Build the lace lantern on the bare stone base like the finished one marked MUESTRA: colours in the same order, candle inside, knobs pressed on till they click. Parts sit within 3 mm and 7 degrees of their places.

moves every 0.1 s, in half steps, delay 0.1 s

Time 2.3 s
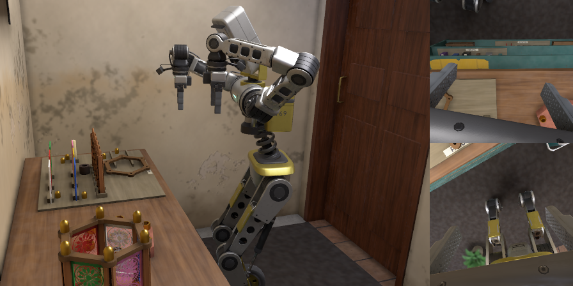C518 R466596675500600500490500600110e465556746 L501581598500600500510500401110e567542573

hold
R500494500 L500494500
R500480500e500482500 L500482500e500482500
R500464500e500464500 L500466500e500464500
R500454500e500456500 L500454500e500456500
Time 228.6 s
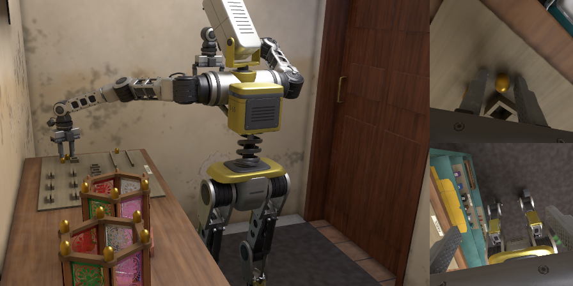C518 R494580709500600500592500540110e561540732 L346656674500600500570500571018e413578663

hold
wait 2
L500482500
L503464497
L513446479500498500500
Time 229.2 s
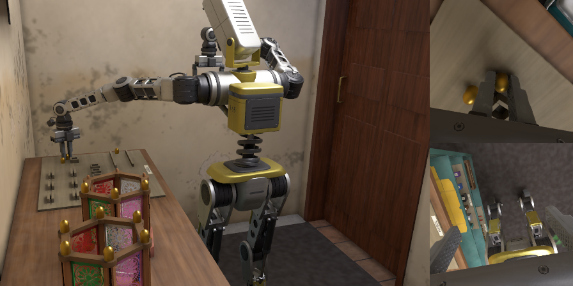C518 R494580709500600500592500540110e561540732 L346653674500600500570500571017e414575665

L525436459500494500500
L538446436500490500500
L548464417499490499500
L554472409499488499500
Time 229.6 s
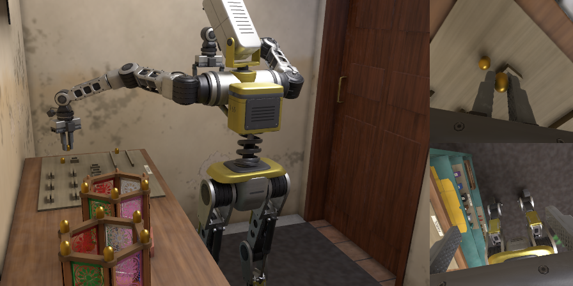C518 R494580709500600500592500540110e561540732 L352641663499600500566500575017e420560671

L554474406499488499500
L554474406499488499500
L554474406499488499500
L554474409499488499500
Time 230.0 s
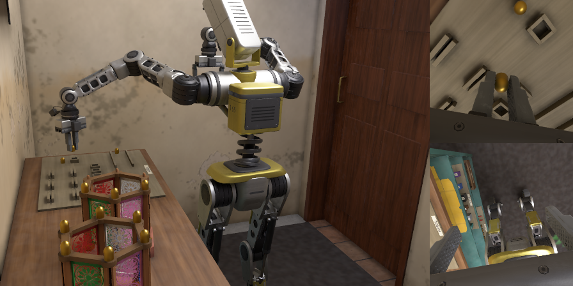C518 R494580709500600500592500540110e561540732 L366635640500600500558500581017e423549671

L554474409499486499500
L552472408500486500500
L552472408500488500500
L552474408499488499500
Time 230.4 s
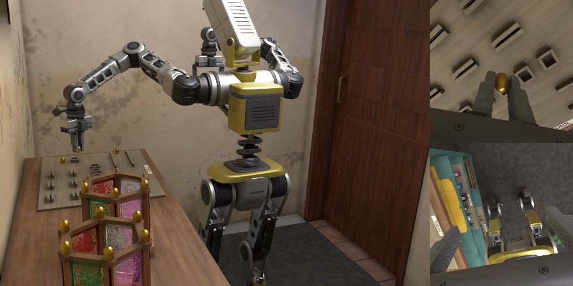C518 R494580709500600500592500540110e561540732 L376629622499600501551500586017e422541666

L552474408499488499500
L552474408499488499500
L554474409500488500500
L554474409500488500500
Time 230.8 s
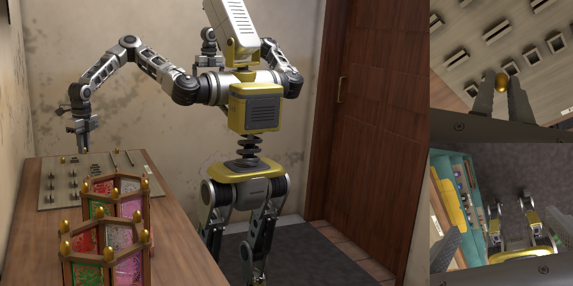C518 R494580709500600500592500540110e561540732 L390623599500600500541500591017e418535657

L552472408499488499500
L551472409499488499500
L551474409500488500500
L552474408500488500500
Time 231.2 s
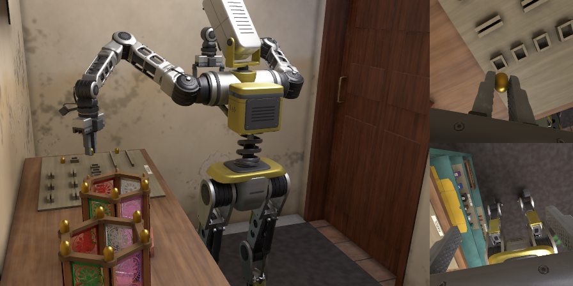C518 R494580709500600500592500540110e561540732 L400617581500600500534500594017e413533643

L552474408500486500500
L551474409499486499500
L551474409499488499500
L554474409500488500500
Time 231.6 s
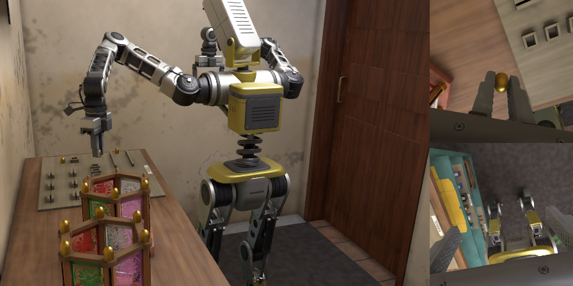C518 R494580709500600500592500540110e561540732 L412611561500600500524500597017e408534627

L554474409499488501500
L552472408497488500500
L551472409499488499500
L550476410500488500500
